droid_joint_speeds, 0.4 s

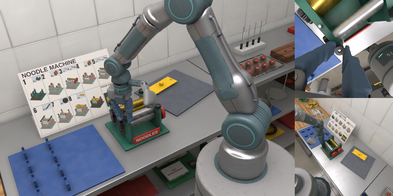R joints -15 24 116 -1 45 -99, 473 119 144, -7 -4 -100, -90 -43 8, 23. Torso joints 233. Base. Camera -326 705 928, 62 -54 -57, -68 -73 -5

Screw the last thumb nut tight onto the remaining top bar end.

[0.04, -0.01, 0.02, 0.24, -0.06, 1.92, 1.00, 0.000, 0.000, 0.000, 0.000]
